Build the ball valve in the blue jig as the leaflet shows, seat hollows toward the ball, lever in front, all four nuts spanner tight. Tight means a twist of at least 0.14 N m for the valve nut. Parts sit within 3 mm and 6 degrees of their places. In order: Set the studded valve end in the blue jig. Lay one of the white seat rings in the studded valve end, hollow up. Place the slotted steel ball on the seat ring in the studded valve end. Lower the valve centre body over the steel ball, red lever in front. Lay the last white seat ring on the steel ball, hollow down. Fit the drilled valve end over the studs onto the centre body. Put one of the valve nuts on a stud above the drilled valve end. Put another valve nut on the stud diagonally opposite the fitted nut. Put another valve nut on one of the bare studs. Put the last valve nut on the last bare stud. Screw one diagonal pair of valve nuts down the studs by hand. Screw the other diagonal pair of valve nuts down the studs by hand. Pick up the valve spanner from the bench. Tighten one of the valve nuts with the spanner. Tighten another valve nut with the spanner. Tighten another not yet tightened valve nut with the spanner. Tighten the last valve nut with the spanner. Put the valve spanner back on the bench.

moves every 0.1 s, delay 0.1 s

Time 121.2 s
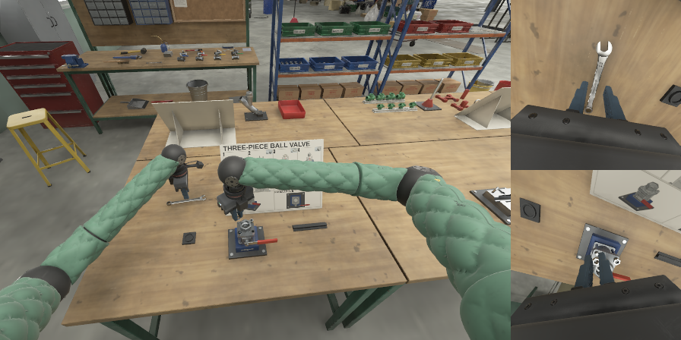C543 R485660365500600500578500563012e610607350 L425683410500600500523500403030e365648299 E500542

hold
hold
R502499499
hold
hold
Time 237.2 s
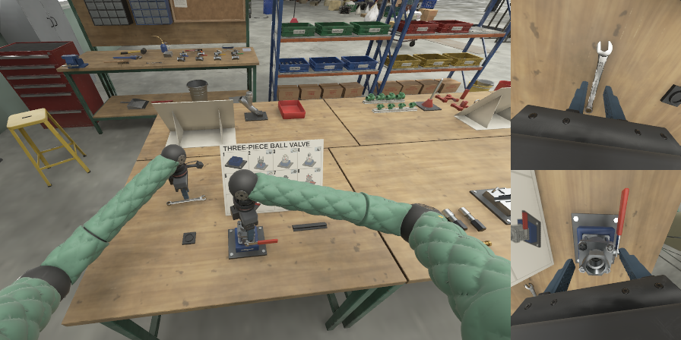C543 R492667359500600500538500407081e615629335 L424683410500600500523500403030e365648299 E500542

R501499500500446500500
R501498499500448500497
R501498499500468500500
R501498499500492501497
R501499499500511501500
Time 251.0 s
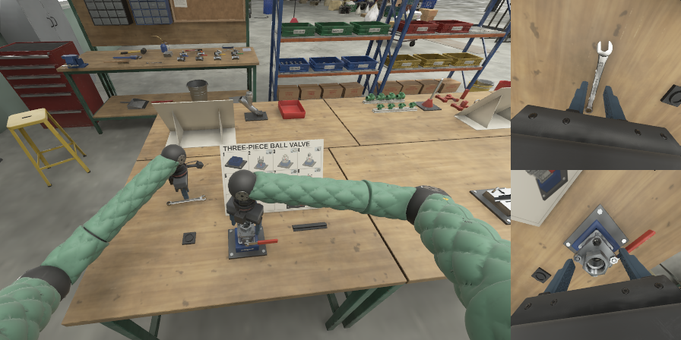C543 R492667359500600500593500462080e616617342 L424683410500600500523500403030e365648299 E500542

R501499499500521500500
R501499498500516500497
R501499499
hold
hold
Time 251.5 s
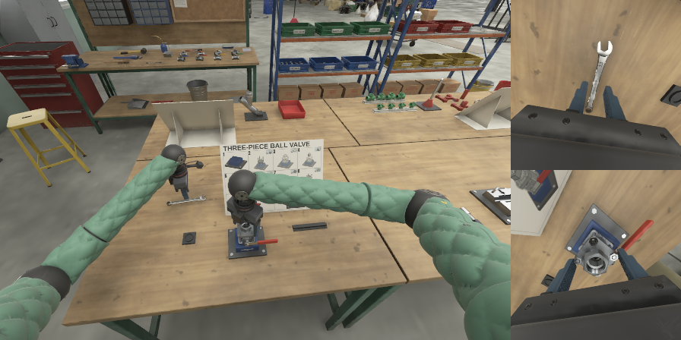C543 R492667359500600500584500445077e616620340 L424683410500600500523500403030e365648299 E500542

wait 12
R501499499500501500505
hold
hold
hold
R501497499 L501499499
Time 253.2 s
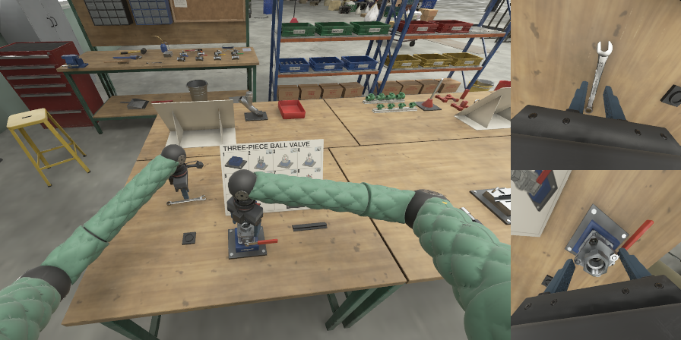C543 R492667359500600500583500444081e616620340 L424683410500600500523500403030e365648299 E500542

R501493499 L502502499
R501487499 L504506499
R501480499 L506512499
R501476499 L507516499
R501480499 L506516499
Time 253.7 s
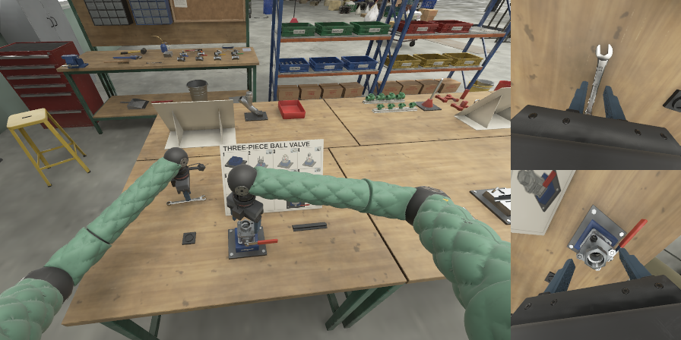C543 R492661359501600500583500444081e616618342 L426687410500600500523500403030e367649299 E500542

R501486498 L505513499
R501493498 L503507500
L501502500
L501500499
L501499499500500500470
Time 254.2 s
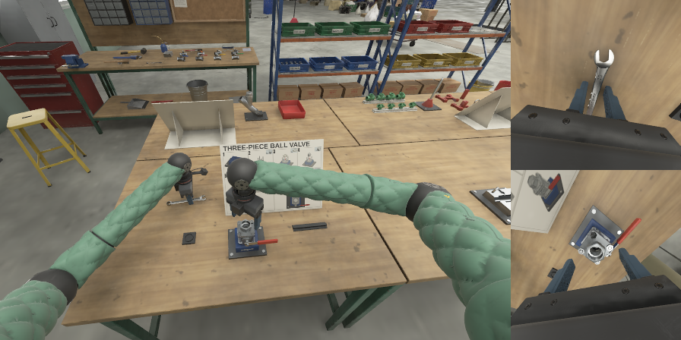C543 R492657359501600500583500444081e616616343 L427693410500600500523500403030e369651298 E500542

hold
hold
hold
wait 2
R509497500502498499500 L501494498
R519496501504496498500 L502487497
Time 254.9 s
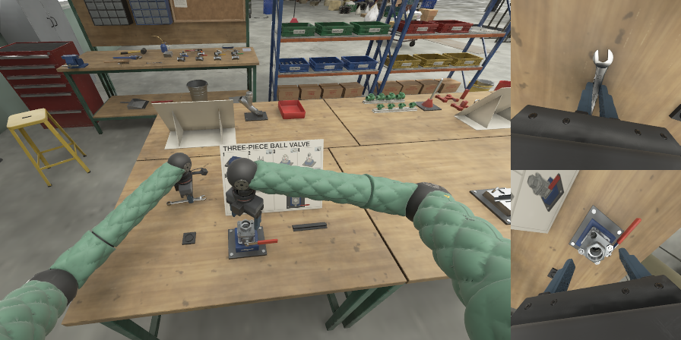C543 R492657359501600500583500444081e616616343 L427693410500600500523500403013e369651298 E500542

R533493502507493497500 L504474496501502500500e499492509
R543491502509491495500 L506463495501503500500e497489511
R550491503510490494500 L508455492500504500500
R552493503511490494500 L510452489499505500500e492482517
R551494504512490495500 L512451488500506501500e480466522
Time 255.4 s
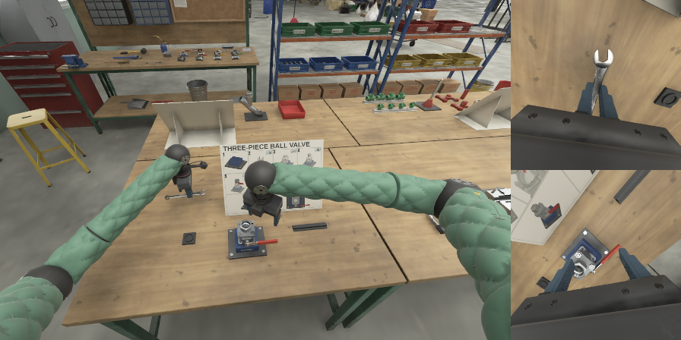C543 R510654360507599514590500456081e631608338 L430679408501600501519501402013e366648300 E500542

R550497503512489496500 L513454487500507500500e474455524
R550499504512489496500 L517462483499509500500e480461521
R550501504512490496500 L523471478499512500500e487469517
R549504503512490496500 L529482472499515499500e493479513
R549505503512490497500 L533490468499517499500e499488510
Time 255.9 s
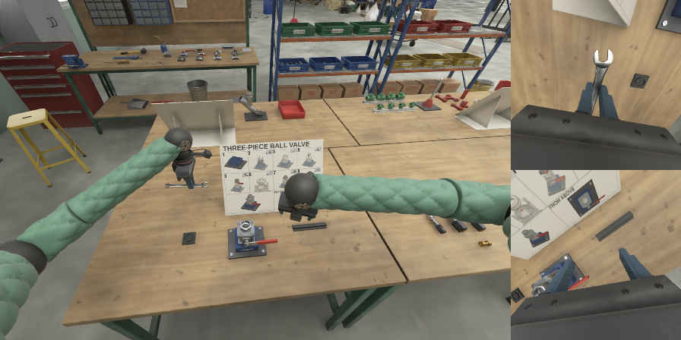C543 R537653363510592537597500474081e656597322 L438658400499600501503501400013e354629309 E500542

R548508503512490498500 L536496465500518500500e500488512
R547509503512490499500 L538499464500519500500e504491512
R544511503511490499500 L536500464499519500500e510501510
R540510502510491499500 L535502466499519499500e513506509
R530508502508494499500 L530507470499516499500
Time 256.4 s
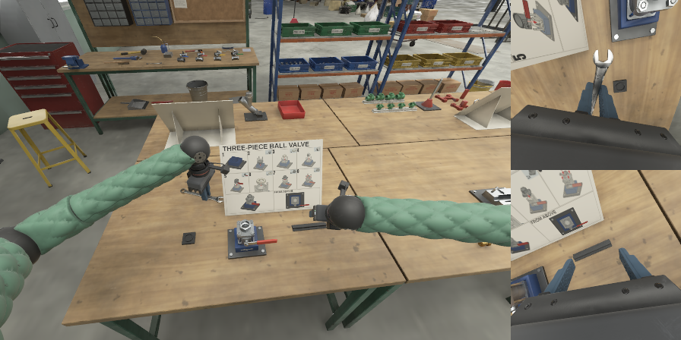C542 R562658366504582557600500493081e677588296 L456656382500600501470500405013e353624314 E500542

R518504501506496500500 L522511477500512500500
R507502500 L513517485500508500500
L507521491500505500500
L502518496
R499498499 L500512498
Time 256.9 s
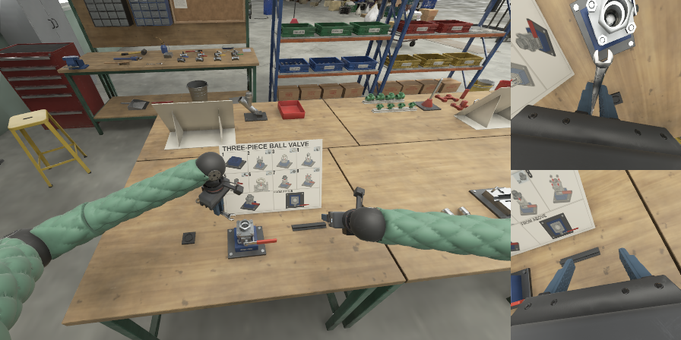C542 R571661367500577564600500500081e683585285 L467663372500600500451500413013e357628314 E500542

L499505498
hold
hold
hold
L499499500
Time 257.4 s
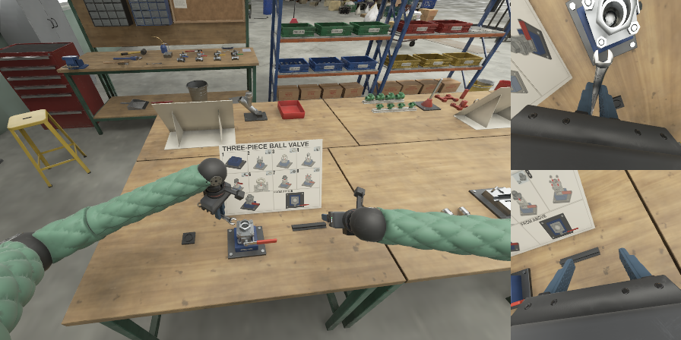C542 R571661367500577564600500500081e683584285 L467667372500600500451500413013e357630313 E500542

hold
R498498499
R497498500 L498499500
hold
R498499499
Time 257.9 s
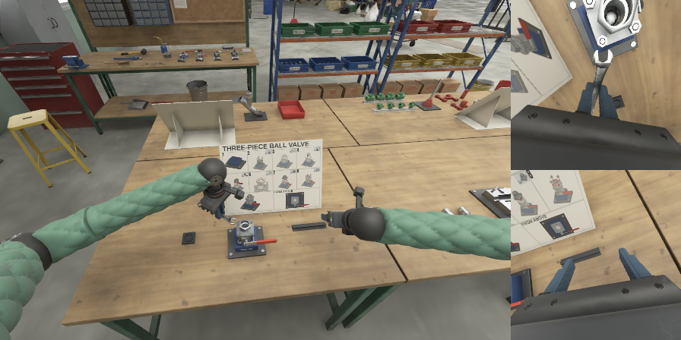C542 R571661367500577564600500500081e683585285 L467667372500600500451500413013e357630313 E500542

hold
hold
L500499498
L501500498
L502500498500499500500
L503500498
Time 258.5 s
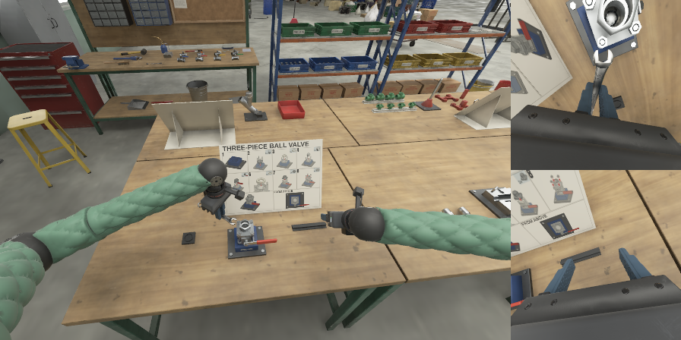C542 R571661367500577564600500500081e683585285 L468667372500600500451500413013e357630313 E500542

L504500497
L505499497
L505499497
L503499498
hold
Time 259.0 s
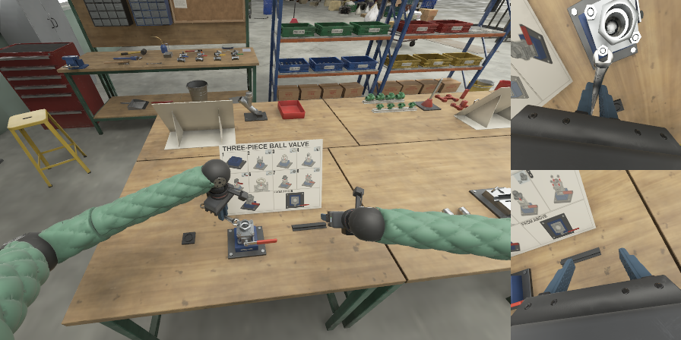C542 R571661367500577564600500500081e683585285 L470668371500600500452500412013e359631314 E500542

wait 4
L499498498
hold
hold
L501498497
L503498497
L504498497
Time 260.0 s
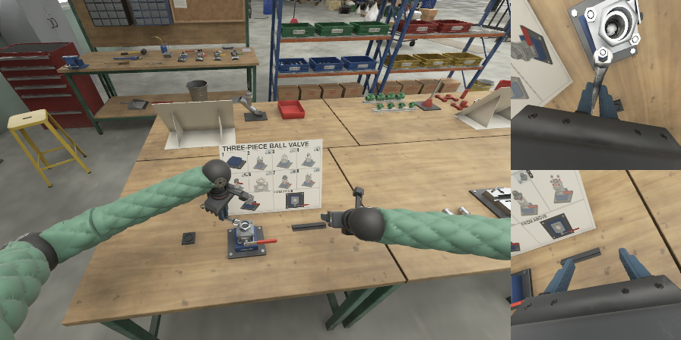C543 R571661367500577564600500500081e683585285 L471668371500600500452500412013e359631314 E500542

L503499498500501500500
L503499501500508500500
L504499504500515499500
L505499505500518499500
L505499505500518500500e504491512
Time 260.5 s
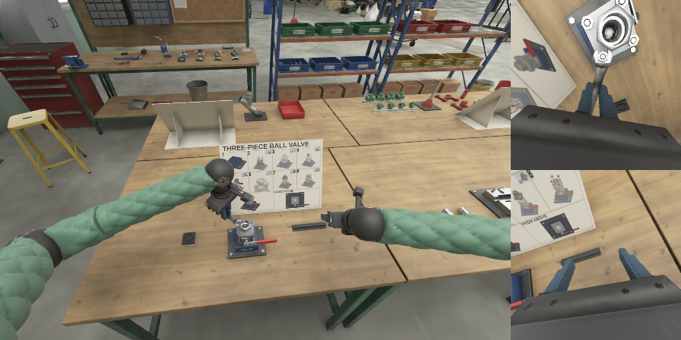C543 R571661367500577564600500500081e683585285 L473668372500600500440500420013e361631316 E500542

L506498505500519500500
L506498505500520500500
L507498504500519499500
L507498503500519499500
L506498502500517499500
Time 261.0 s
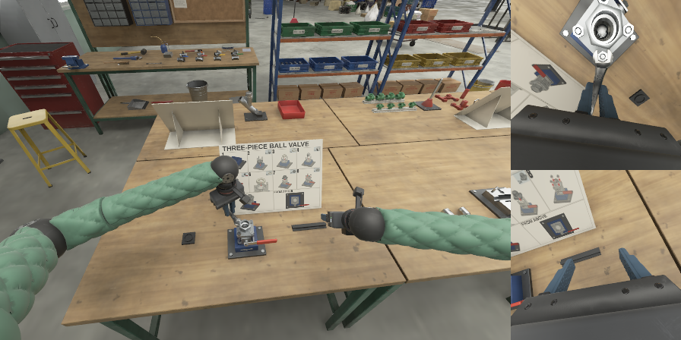C543 R571661367500577564600500500081e683585285 L476668375499600500417499444013e363627321 E500542

L505498501500513499500
L503498500500508499500
hold
hold
L498498497500497499500
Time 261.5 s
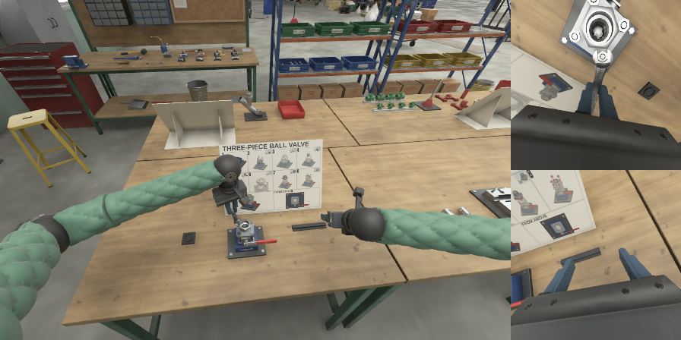C543 R571661367500577564600500500081e683585285 L478668377500600500410500456013e364626323 E500542

L497498496500493499500
L495498498
L494497502500498500500
L492495506
L491491508
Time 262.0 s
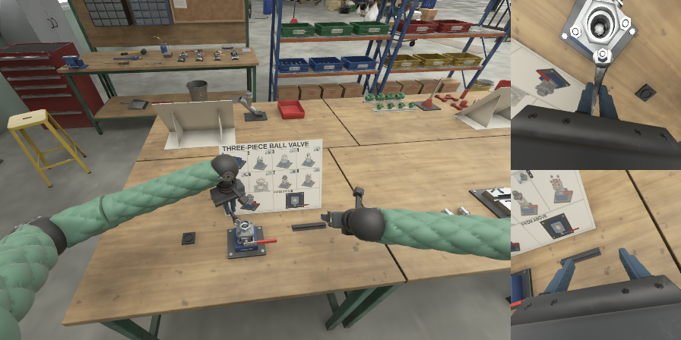C542 R571661367500577564600500500081e683585285 L476667377500600500413500451013e363626322 E500542

L494479505500503500500e499488508
L500469501500506500500e502485513
L507470498500512500500
L511476496500517500500
L515485494500522500500
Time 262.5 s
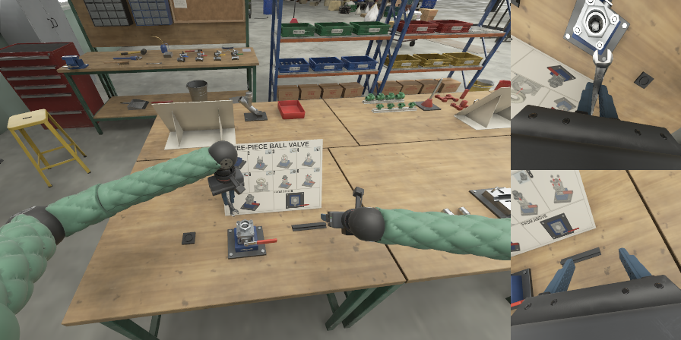C543 R571661367500577564600500500081e683585285 L476656379500600500407500463013e362620326 E500542

L517491494500526500500
L518495493500528500500
L519495493500529499500
L519495493500529499500
L518496494500528500500
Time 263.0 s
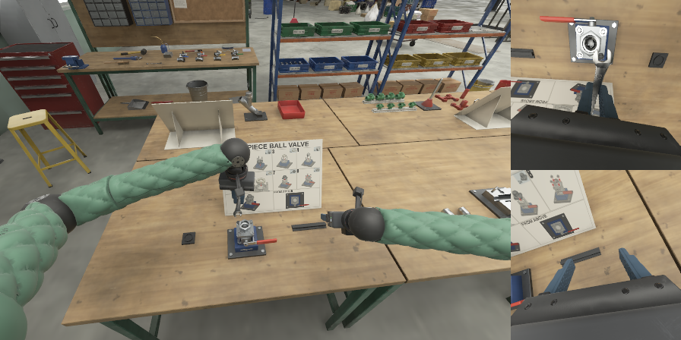C543 R571661367500577564600500500081e682585285 L486652376500600500401500512013e368616333 E500542

L519496494500528500500e516491516
L519496493500528500500e516491515
L518497493500528500500e516493514
L519499493500529500500e517495513
L518501494500528499500e517495512
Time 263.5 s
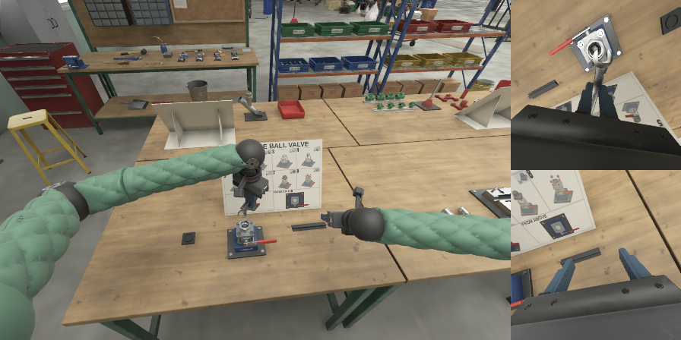C543 R570661367500577564600500500081e682585285 L497651373500600500421500561013e375612340 E500542

L519502493500528499500
L519503493500528500500
L518504494500528500500
L518505494500528500500
L516506494500526499500
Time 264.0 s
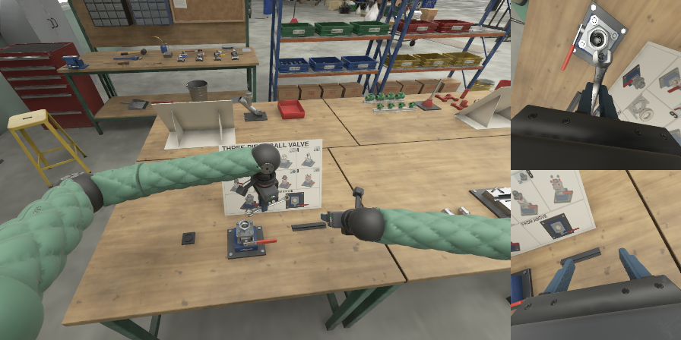C543 R570661367500577564600500500081e682585285 L507654370500600499463500593013e383609346 E500542

L514509494500522499500
L510514495500517500500
L507519497501511500500
L504522498501506500500
L501518498
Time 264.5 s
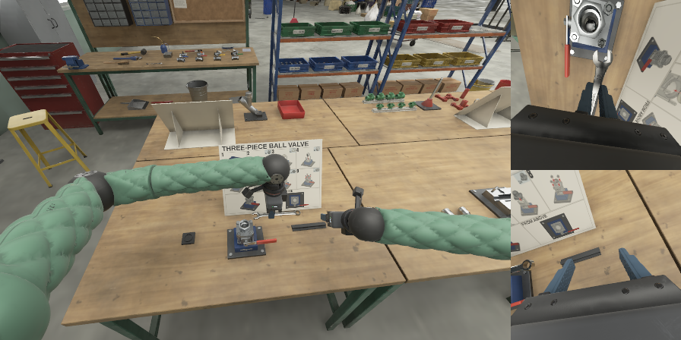C543 R570661367500577564600500500081e682585285 L514662368499600500495500600013e389610348 E500542

L499513498
L499506499500500499500
L499500499
hold
hold
